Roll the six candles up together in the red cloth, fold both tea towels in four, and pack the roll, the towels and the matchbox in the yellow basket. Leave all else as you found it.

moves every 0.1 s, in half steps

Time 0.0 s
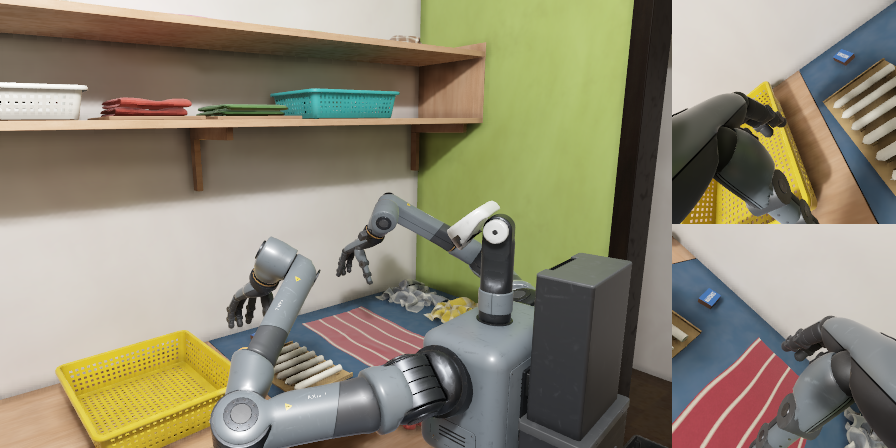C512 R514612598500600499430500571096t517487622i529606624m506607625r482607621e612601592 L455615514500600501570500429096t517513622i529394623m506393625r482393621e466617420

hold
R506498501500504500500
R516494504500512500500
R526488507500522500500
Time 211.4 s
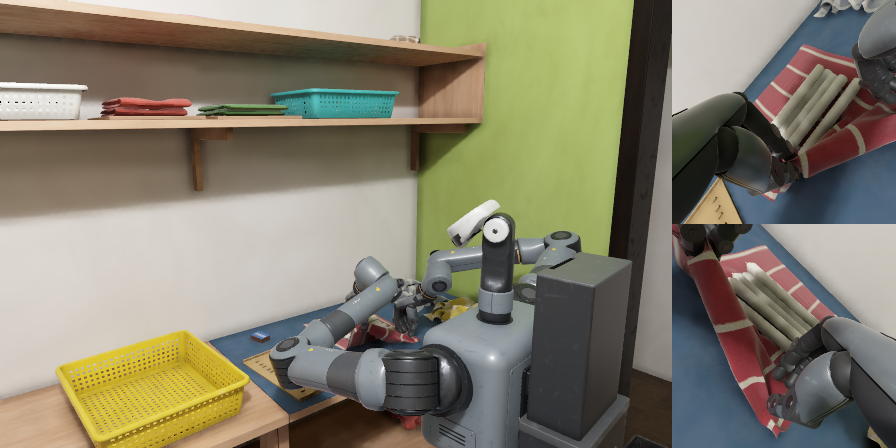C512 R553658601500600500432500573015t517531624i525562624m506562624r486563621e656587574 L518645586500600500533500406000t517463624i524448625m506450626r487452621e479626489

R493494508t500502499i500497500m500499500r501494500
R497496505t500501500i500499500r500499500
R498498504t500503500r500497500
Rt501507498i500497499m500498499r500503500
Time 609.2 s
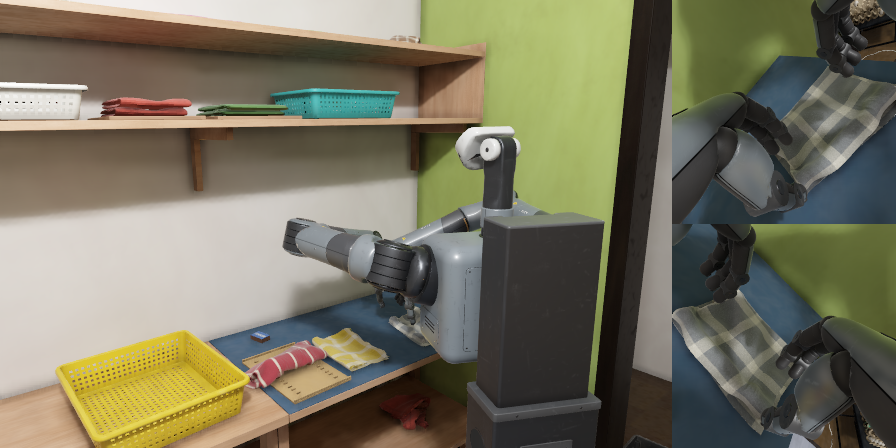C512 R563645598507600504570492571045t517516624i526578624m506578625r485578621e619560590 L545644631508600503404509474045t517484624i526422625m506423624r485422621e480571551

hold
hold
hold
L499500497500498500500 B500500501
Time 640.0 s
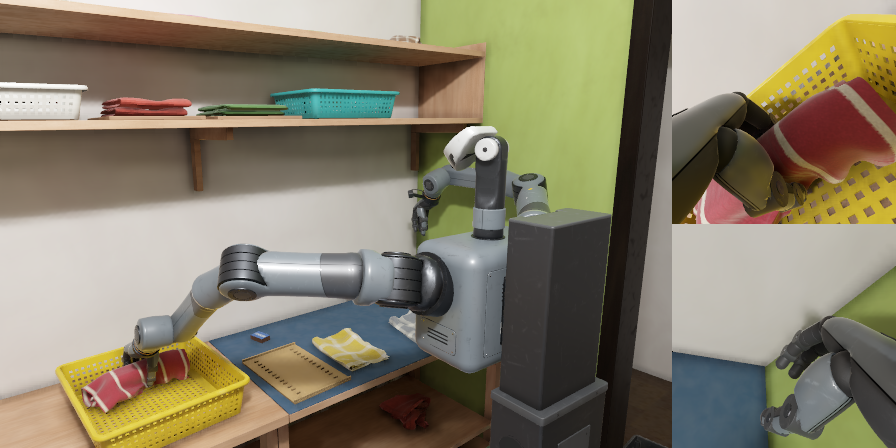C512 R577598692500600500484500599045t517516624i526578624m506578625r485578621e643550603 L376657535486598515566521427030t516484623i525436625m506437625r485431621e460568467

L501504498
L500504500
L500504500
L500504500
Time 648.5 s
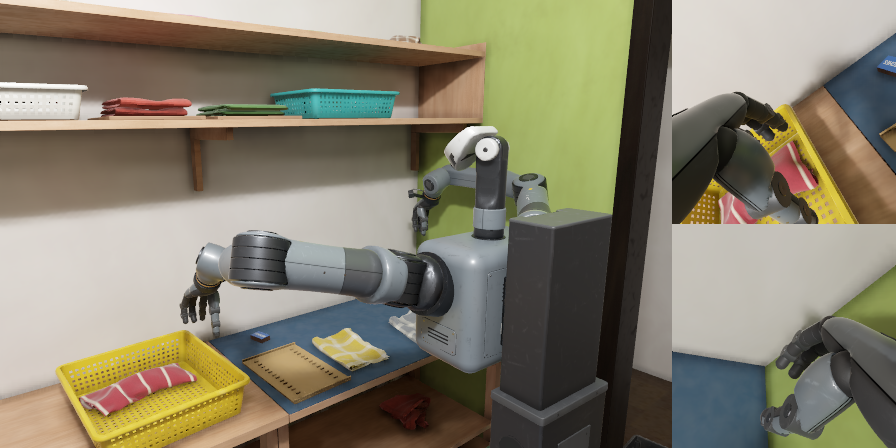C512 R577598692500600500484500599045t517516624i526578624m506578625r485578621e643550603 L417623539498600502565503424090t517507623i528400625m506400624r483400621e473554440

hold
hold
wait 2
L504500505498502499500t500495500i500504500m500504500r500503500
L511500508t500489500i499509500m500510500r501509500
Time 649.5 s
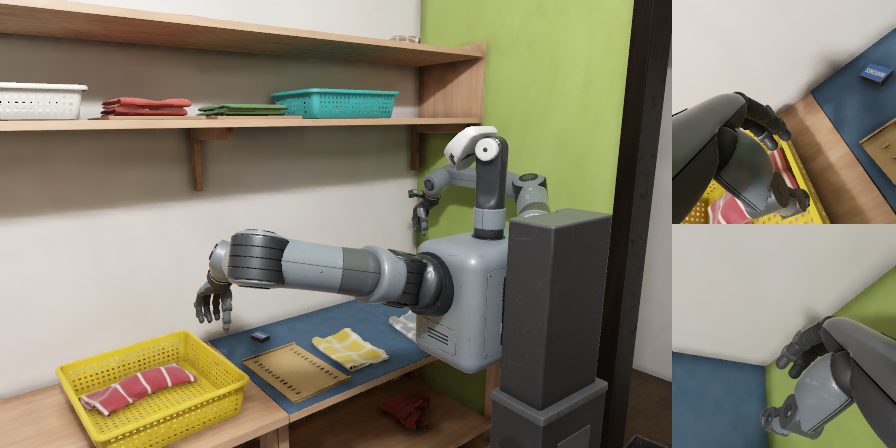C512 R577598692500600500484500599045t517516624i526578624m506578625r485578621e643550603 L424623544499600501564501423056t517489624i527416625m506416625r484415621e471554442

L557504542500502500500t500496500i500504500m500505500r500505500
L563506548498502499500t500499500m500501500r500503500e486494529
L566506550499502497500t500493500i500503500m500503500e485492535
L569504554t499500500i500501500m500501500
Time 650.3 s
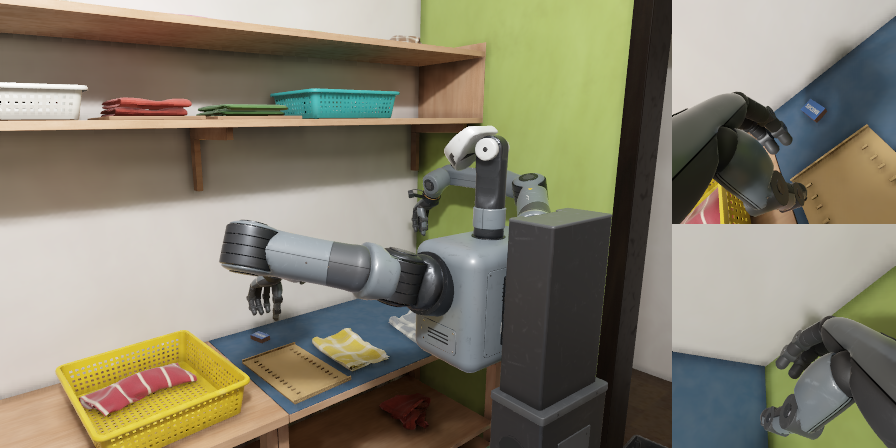C512 R577598692500600500484500599045t517516624i526578624m506578625r485578621e643550603 L455627568500600499561499421045t517484623i526422624m506422624r485421621e464554459

L570512555500502500500e488496567
L569514554498504499500
L565516552
L562518550498502499500
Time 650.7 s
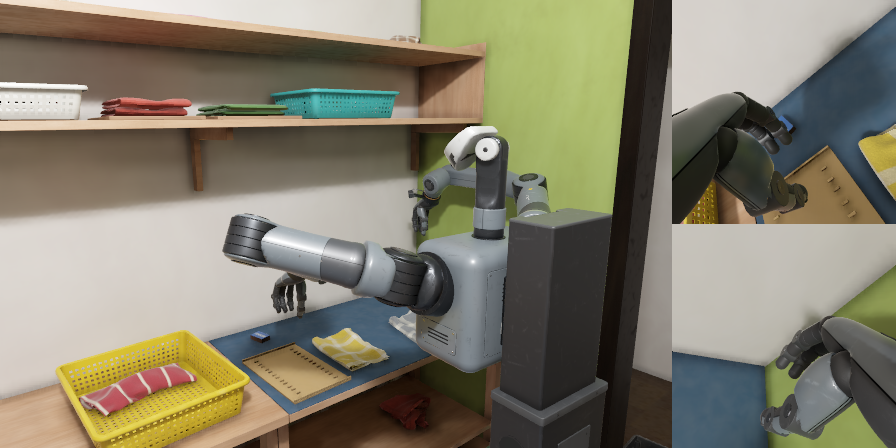C512 R577598692500600500484500599045t517516624i526578624m506578625r485578621e643550603 L471630580501600498560498420046t517485624i526422625m506422625r485421621e462554474

L557520545499504497500
L554522543e503506561
L551522540500502500500
L548522538500502500500
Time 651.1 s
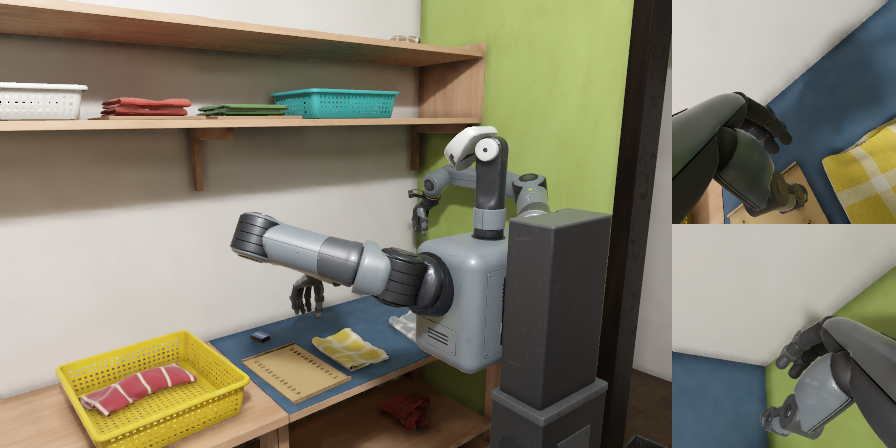C512 R577598692500600500484500599045t517516624i526578624m506578625r485578621e643550603 L482635589502600497558497419046t517485624i526422625m506422625r485421621e463556488

L544524536498504499500
L539526533
L535528528
L530528524500502500500e509512537
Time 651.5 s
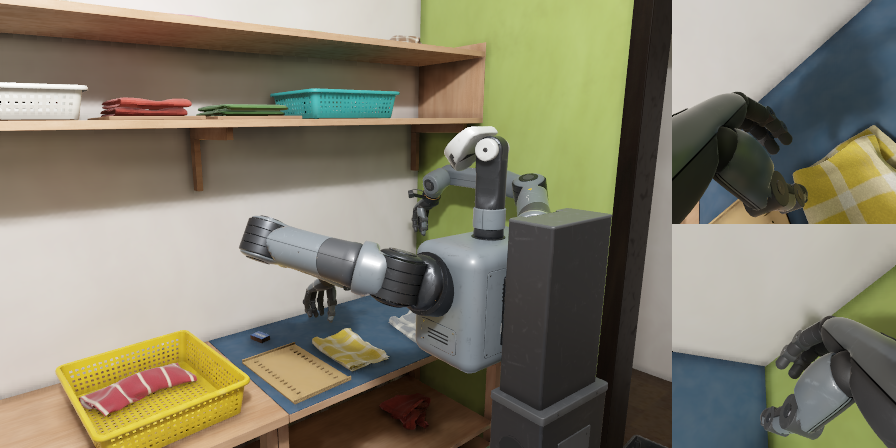C512 R577598692500600500484500599045t517516624i526578624m506578625r485578621e643550603 L491641596502600496557495418046t517485624i526422625m506422625r485421621e465560499

L525528521e509510533
L523528517
L518530512501502498500
L512528511
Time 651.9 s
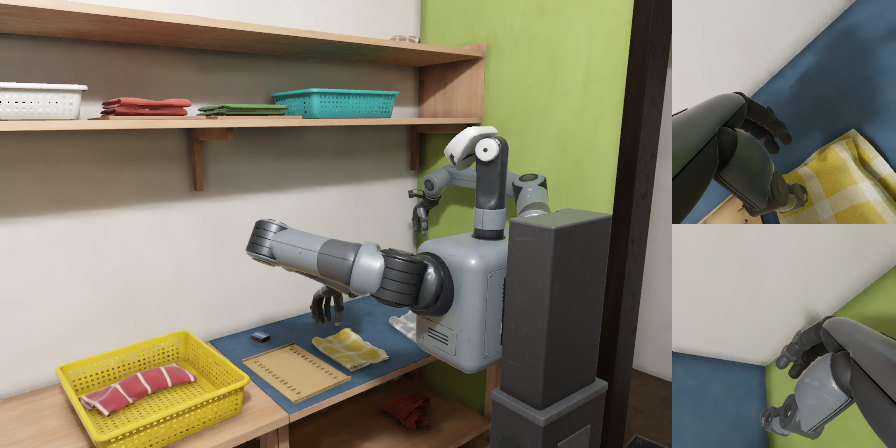C512 R577598692500600500484500599045t517516624i526578624m506578625r485578621e643550603 L495648600503600496556495417046t517485624i526422625m506422625r485421621e467563506

L510526508
L509524505
L507520504
L504516505500502500500
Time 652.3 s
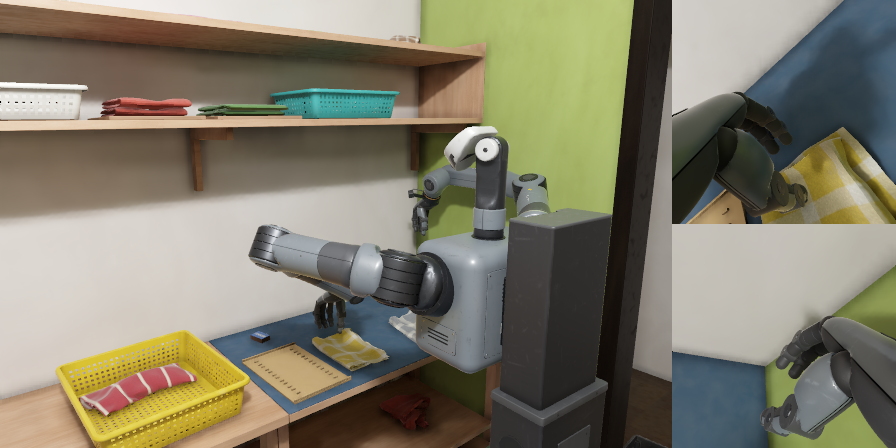C512 R577598692500600500484500599045t517516624i526578624m506578625r485578621e643550603 L497652601503600496555495417046t517485624i526422625m506422625r485421621e467567509

L502512501
L500508500
L500504500
hold
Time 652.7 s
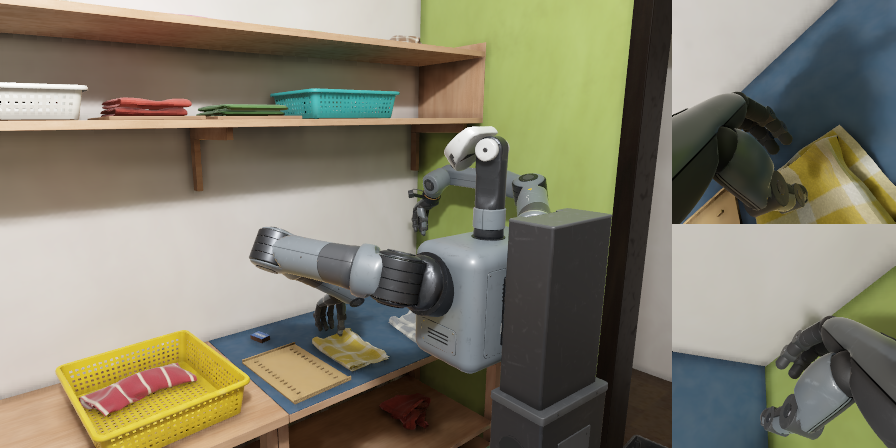C512 R577598692500600500484500599045t517516624i526578624m506578625r485578621e643550603 L497654602503600496555495417046t517485624i526422625m506422625r485421621e468568509

hold
L500502500
L500506500
L501512498
L503514499
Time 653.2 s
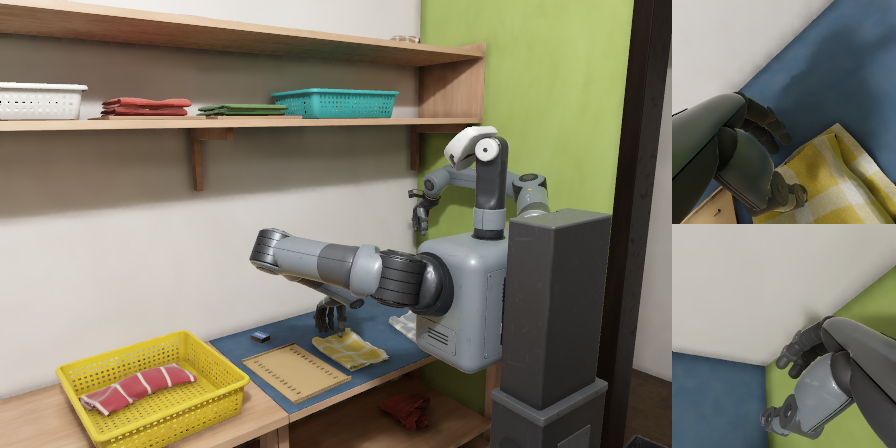C512 R577598692500600500484500599045t517516624i526578624m506578625r485578621e643550603 L497656601503600496555495417046t517485624i526422625m506422625r485421621e468569510

L503516499
L502516501e502500505
L502512501e503502506
L502508501
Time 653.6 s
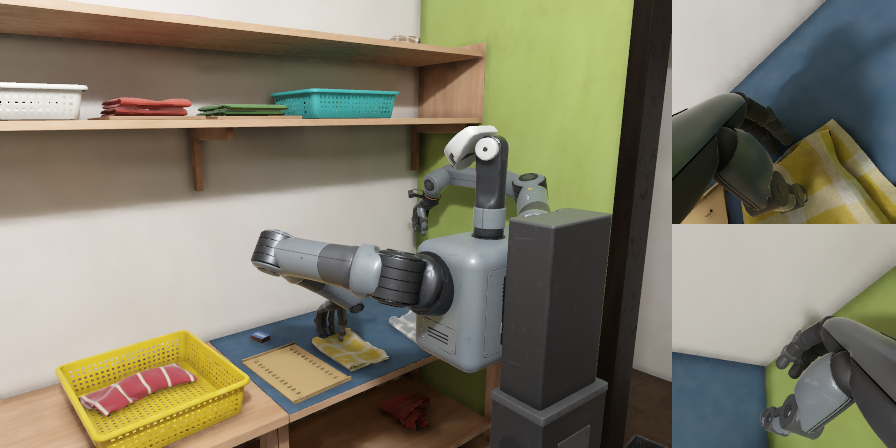C512 R577598692500600500484500599045t517516624i526578624m506578625r485578621e643550603 L498659602503600496555495417046t517485624i526422625m506422625r485421621e468570511

hold
hold
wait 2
L500502500
L500504500
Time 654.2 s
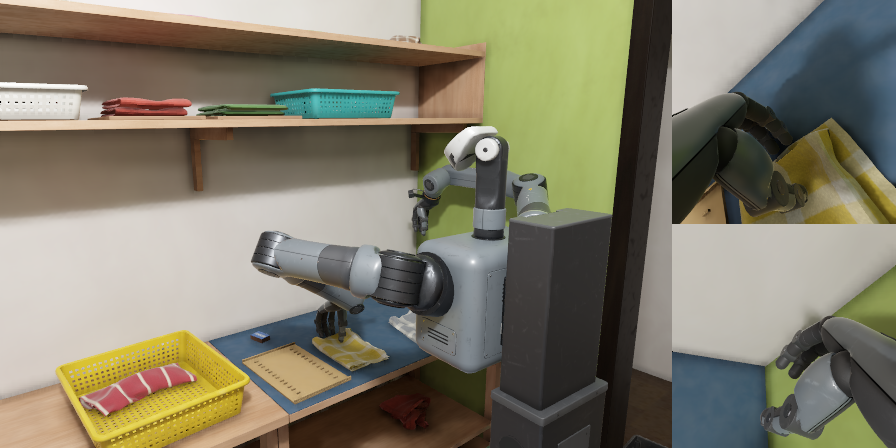C512 R577598692500600500484500599045t517516624i526578624m506578625r485578621e643550603 L498659602503600496555495417046t517485624i526422625m506422625r485421621e468571511

L501506498
L501506498
L500506500
L500504500
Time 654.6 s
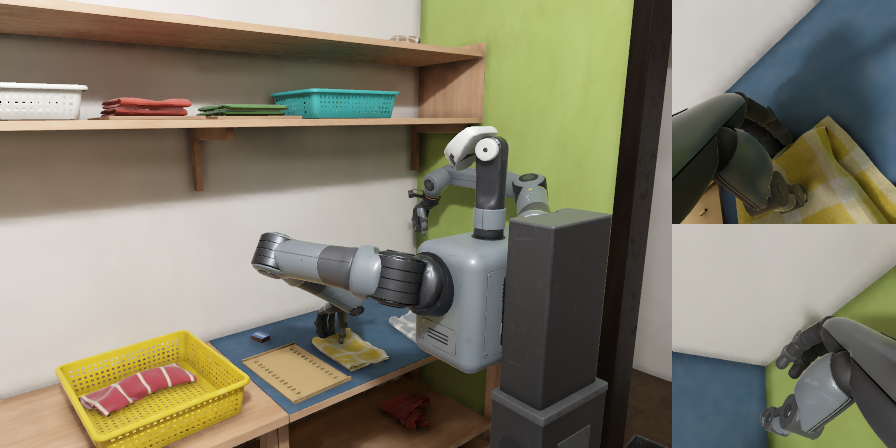C512 R577598692500600500484500599045t517516624i526578624m506578625r485578621e643550603 L498661602503600496555495417046t517485624i526422625m506422625r485421621e468572511

L501504498
L501506498
L501508498
L500500500
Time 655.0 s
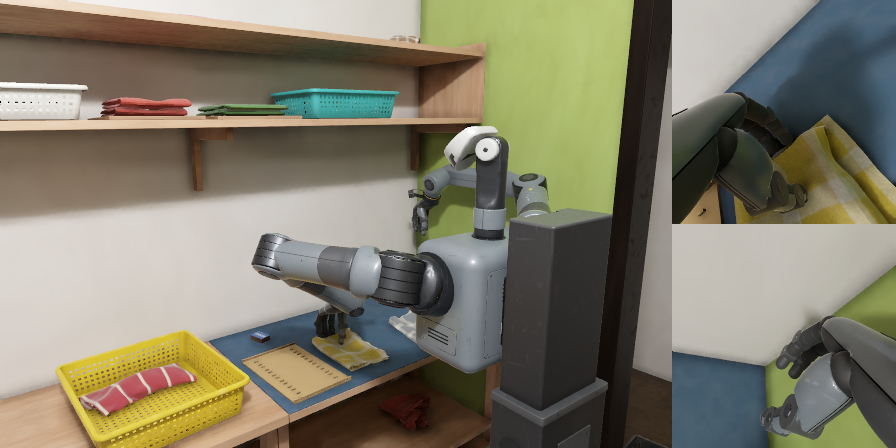C512 R577598692500600500484500599045t517516624i526578624m506578625r485578621e643550603 L498661602503600497555496417046t517485624i526422625m506422625r485421621e468573511

hold
L500500500
hold
hold
hold
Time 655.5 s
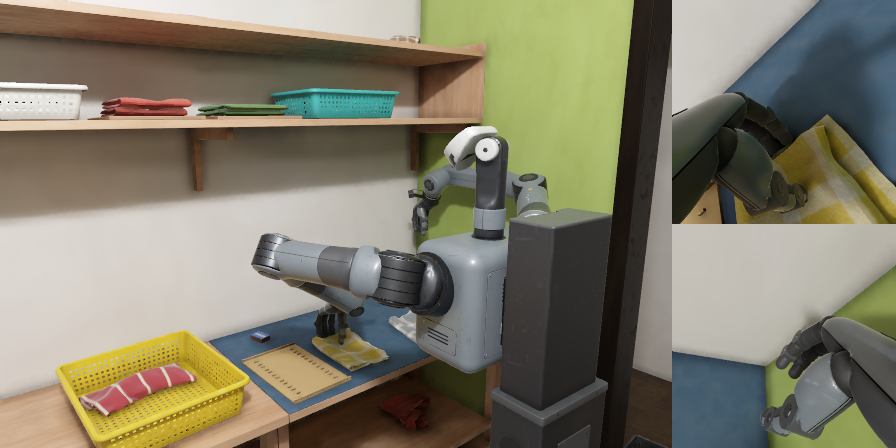C512 R577598692500600500484500599045t517516624i526578624m506578625r485578621e643550603 L498661602503600496555495417046t517485624i526422625m506422625r485421621e468572511

hold
L500504500
L500506500
L501506498498500499500
Li500499500
L501508498
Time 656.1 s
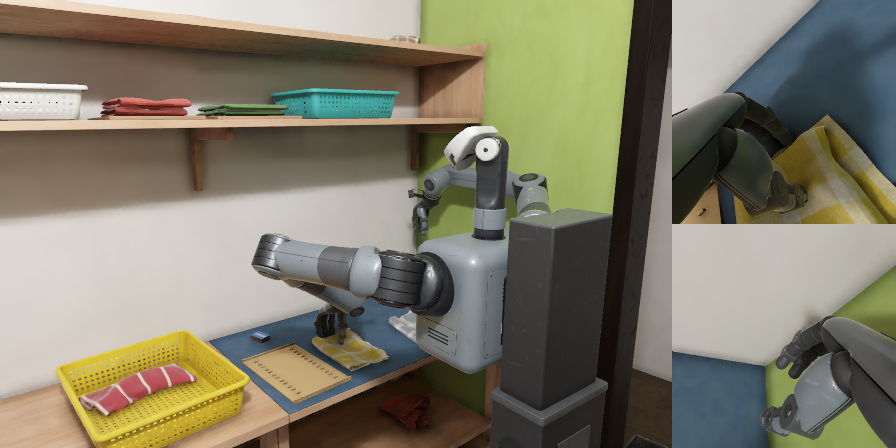C512 R577598692500600500484500599045t517516624i526578624m506578625r485578621e643550603 L498661602503600496555495417046t517485624i526422625m506422625r485421621e468573511

hold
Lm500499500
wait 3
L499508497500500500500
L499510497502500501500
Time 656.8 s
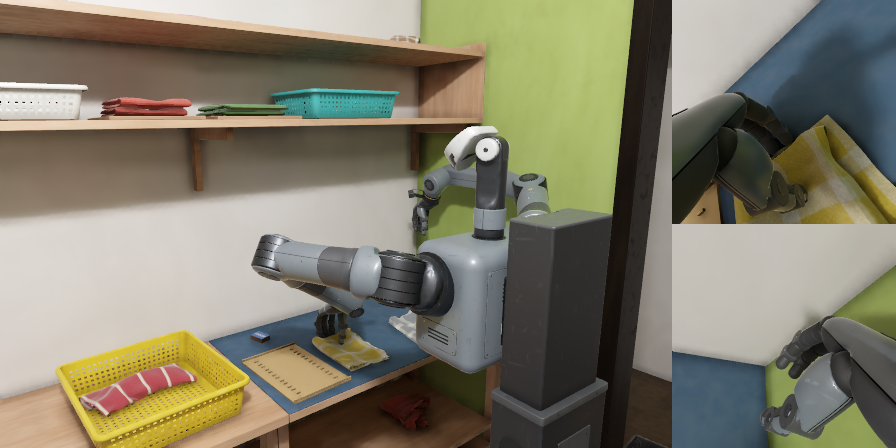C512 R577598692500600500484500599045t517516624i526578624m506578625r485578621e643550603 L498661602503600497555496417047t517485624i526422624m506422624r485421621e468573511

hold
hold
L500508500
Lm500499501
Li500499501
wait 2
Lt500499500i500501500m500501500r500502500
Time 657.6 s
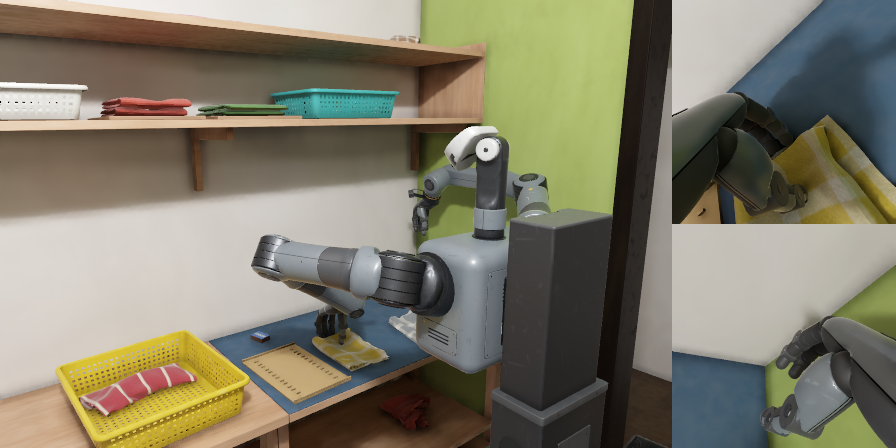C512 R577598691500600500484500599045t517516624i526578624m506578625r485578621e643550603 L498661602502600498555497417046t517485623i526422625m506422625r485421621e468573511

L502508496t500495500i499506500m500505500r500505500
L503508495500500500500r500505500
L504508493t500495500m500505500r500506500
L505508491t500496500i499508499m500505500r501506500
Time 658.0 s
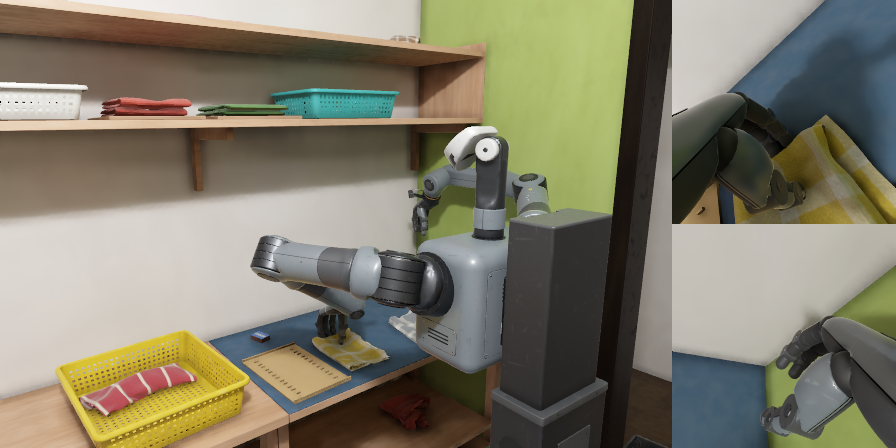C512 R577598692500600500484500599045t517516624i526578624m506578625r485578621e643550603 L499661601502600499555498417038t516481624i526425625m506427625r485428621e468573510

L503506490t500496500i499508499m500506500r501506500
L503506490t501496500i499507499m500506499r501506500
L502506492t500497500i500505500m500506500r501506500
L504508493t500497500i500504500m500505500r501506499
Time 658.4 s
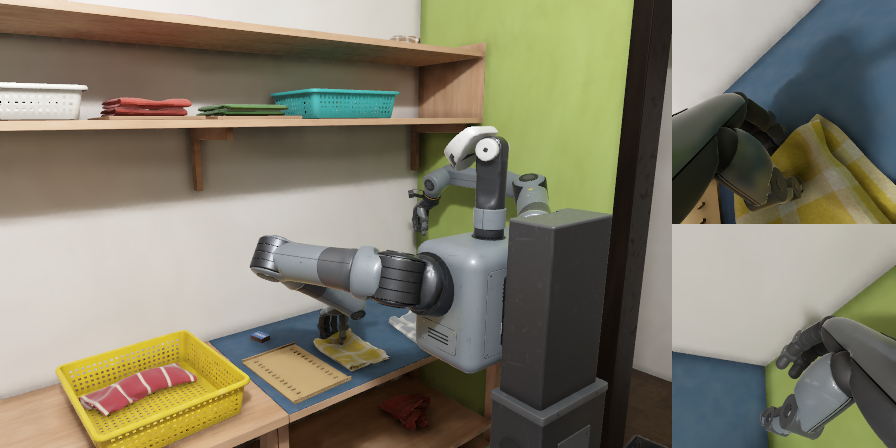C512 R577598692500600500484500599045t517516624i526578624m506578625r485578621e643550603 L499661600502600498555497417026t517476623i525433624m506434624r486434622e467573510

L504506493t500497500i500504500m500505500r501506499
L504506493t500497501i500505500m500506500r501506500
L502508492t500497501i500505500m500505500
L502508492t500497501i500505500m500506500r500505500
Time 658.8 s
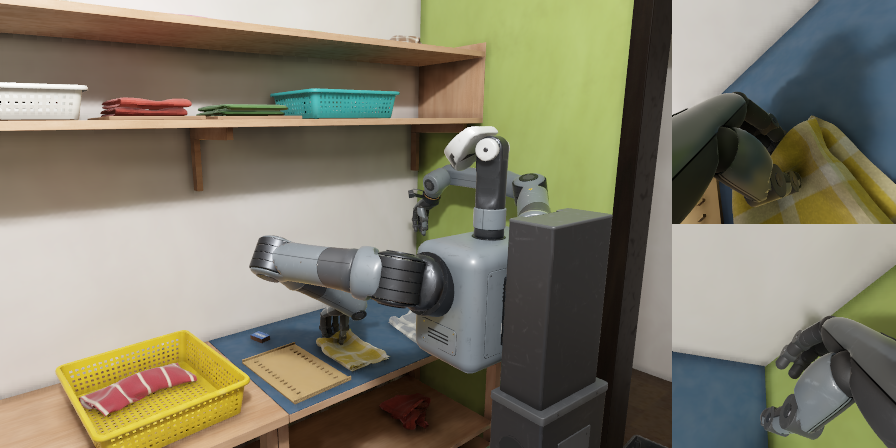C512 R577598692500600500484500599045t517516624i526578624m506578625r485578621e643550603 L500661599502600498555497417014t516470623i525438625m506440625r486442621e467573509

L502508492t500496500i499505500m500506500r501506500
L502508492t500496500i499506500m500506499r501506500
Lt500495500i499506500m500507499r501506500
L503508495t500495500i499507499m500507499r501507499
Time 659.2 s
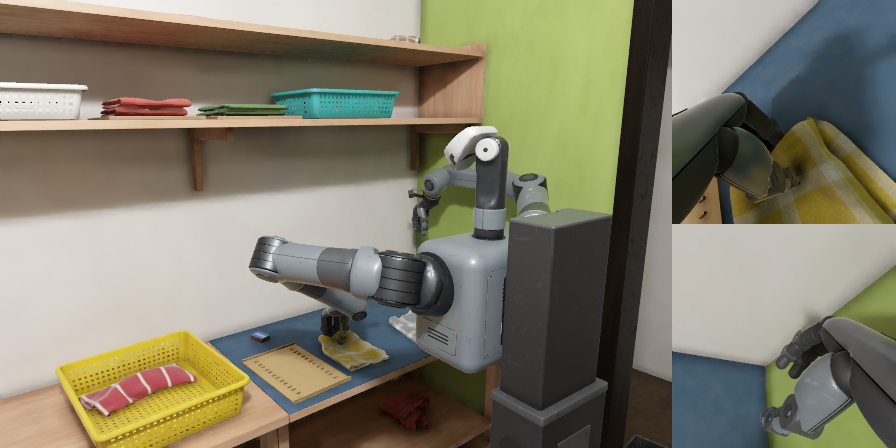C512 R577598692500600500484500599045t517516624i526578624m506578625r485578621e643550603 L500661598502600498555498417007t517467624i524442626m506444626r487448622e467573509

Lt500499500i499508499m500502499
L500508496t500495499i500505499m500504498
Lt501487496i499509497m500507497
Lt502479493i499513494m500509496
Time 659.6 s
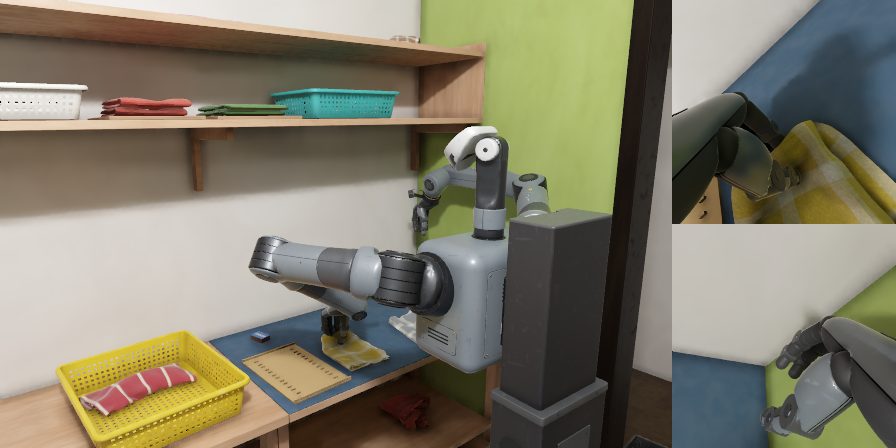C512 R577598692500600500484500599045t517516624i526578624m506578625r485578621e643550603 L500661598502600498555498417003t516466624i524446626m506446626r487452621e467573509

Lt503476491i499514494m500510496
hold
L500500500500500500500
L501500498
L501500494
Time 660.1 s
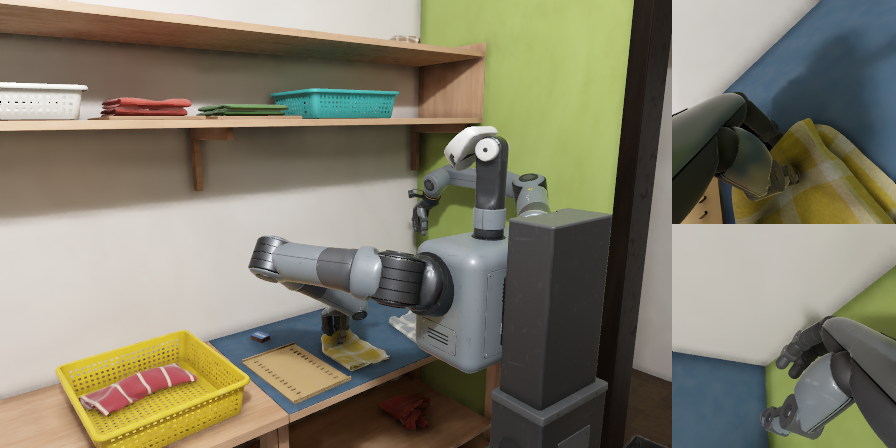C512 R577598692500600500484500599045t517516624i526578624m506578625r485578621e643550603 L501661598502600498555498416002t516465624i524446625m506447626r487452621e467573509

L502494492498500499500i499514494
L503486495
L502482496
L503480495
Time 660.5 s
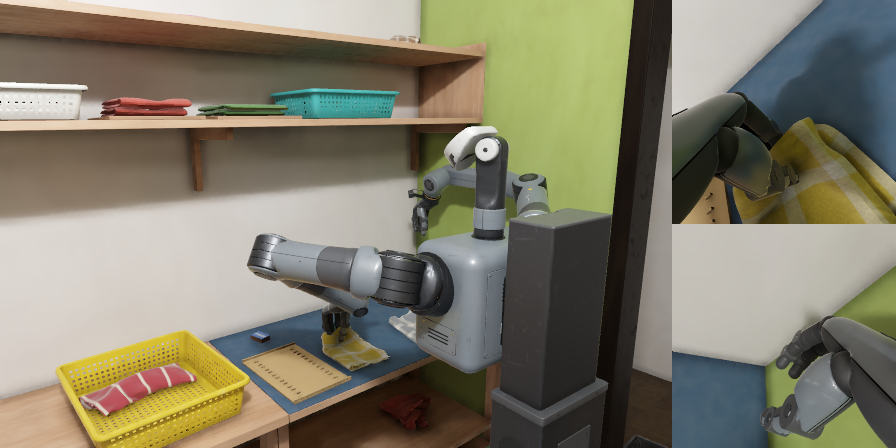C512 R577598692500600500484500599045t517516624i526578624m506578625r485578621e643550603 L501658596502600498555497417002t516465624i524446625m506447626r487452621e467572508

L504480493501500503500
L504480493
L506480494
L503480495
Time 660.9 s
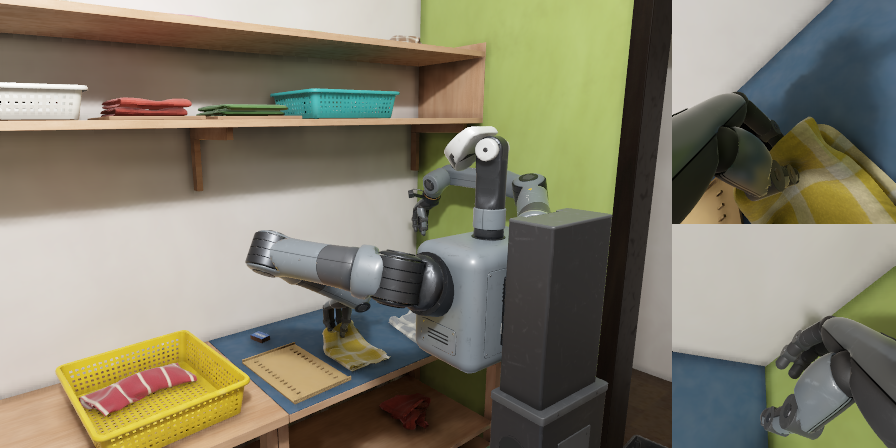C512 R577598692500600500484500599045t517516624i526578624m506578625r485578621e643550603 L502654595501600498555498417002t516465624i524446625m506447626r487452621e466570506

L506480494
L506480494
L504482493
L504482493502500501500e500484496
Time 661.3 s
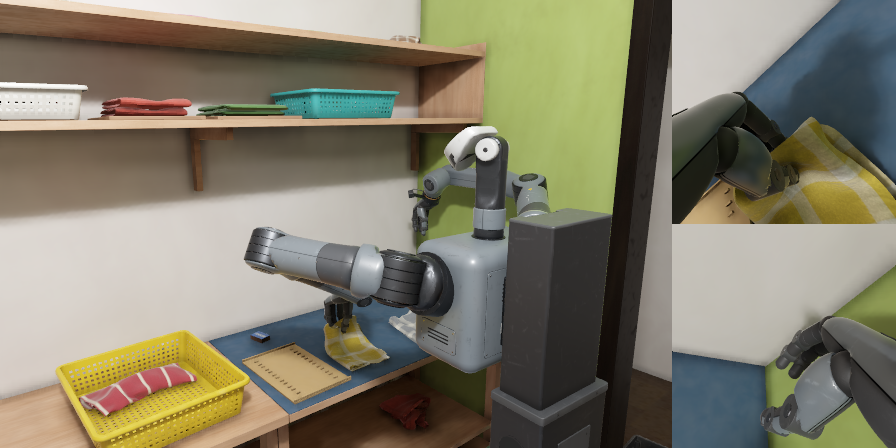C512 R577598692500600500484500599045t517516624i526578624m506578625r485578621e643550603 L503649594501600498555498416002t516465624i524446625m506447626r487452621e466567505

L504480493
L504480493
L504486493
L503490495
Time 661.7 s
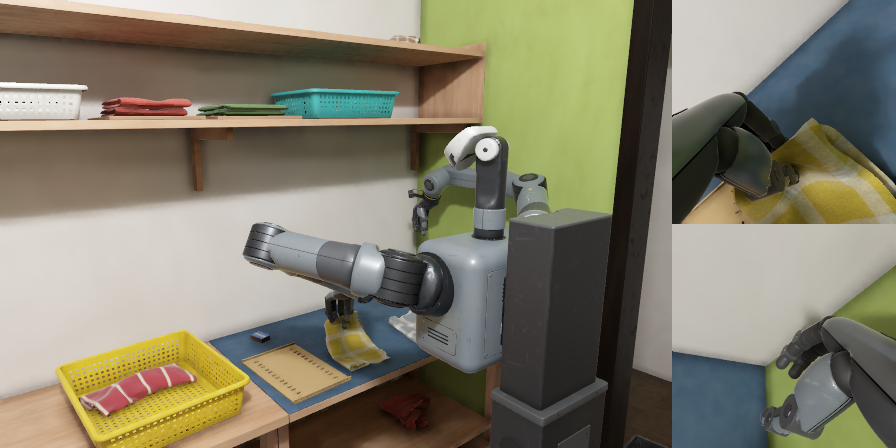C512 R577598692500600500484500599045t517516624i526578624m506578625r485578621e643550603 L504646592501600499555499416002t516465624i524446625m506447626r487452621e465564504

L502494496
hold
L500498500502500501500
hold
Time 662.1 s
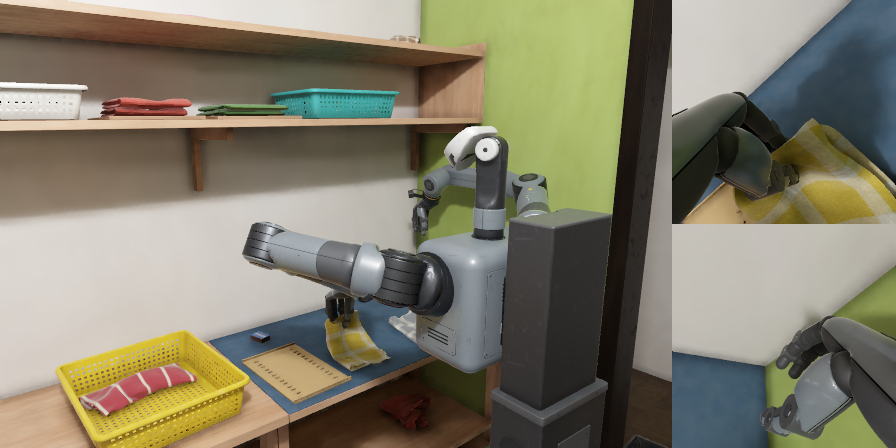C512 R577598692500600500484500599045t517516624i526578624m506578625r485578621e643550603 L504645592500600500555500416002t516465624i524446625m506447626r487452621e465564503

hold
hold
hold
L500502500
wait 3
L500496500
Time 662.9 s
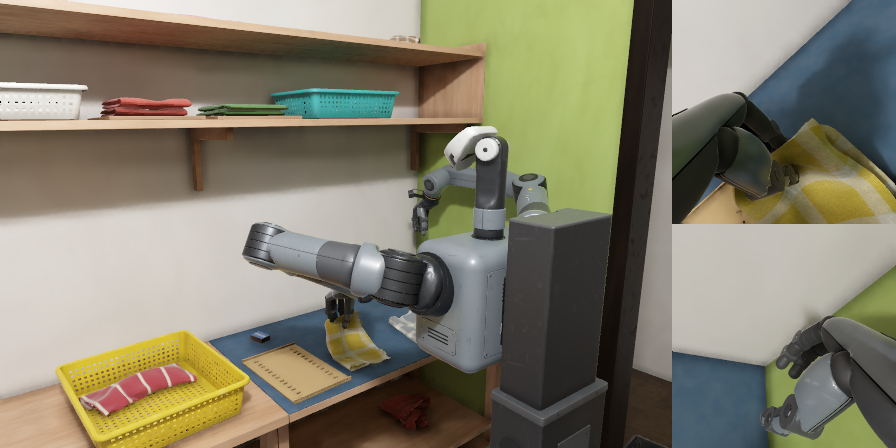C512 R577598692500600500484500599045t517516624i526578624m506578625r485578621e643550603 L504645592500600500555500416002t516465624i524446625m506447626r487452621e465564503

L501494498500498500500
L502488496
L503482495500498500500
L503476495500498500500
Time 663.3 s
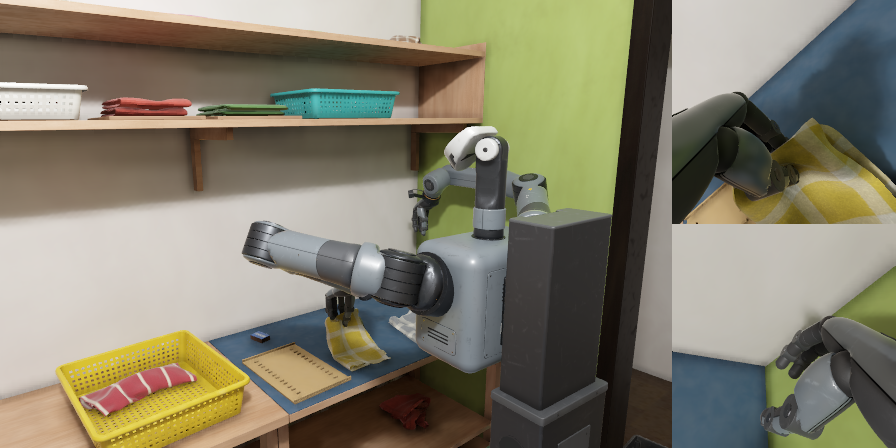C512 R577598692500600500484500599045t517516624i526578624m506578625r485578621e643550603 L504643591500600500556500417002t516465624i524446625m506447626r487452621e465563502

L506472494
L504468493500498500500
L502466492
L503464490499498502500
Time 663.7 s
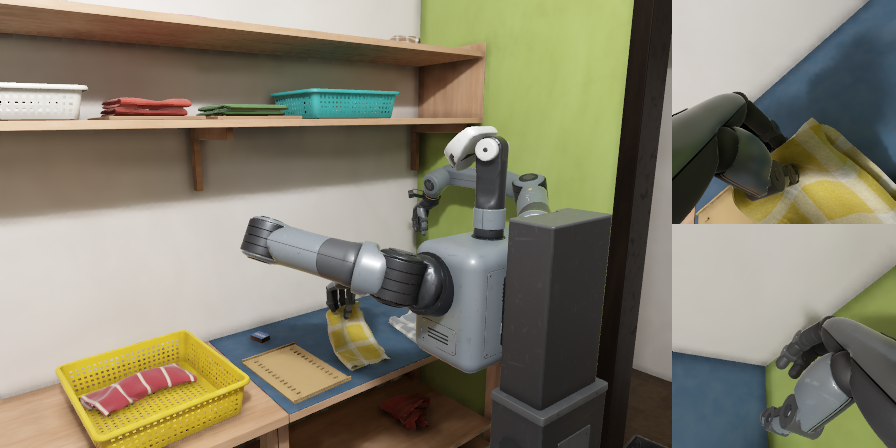C512 R577598692500600500484500599045t517516624i526578624m506578625r485578621e643550603 L505636590501600500557500418002t516465624i524446625m506447626r487452621e465560500

L503462490e503472490
L503460490500496500500
L500460491
L497460489498496499500
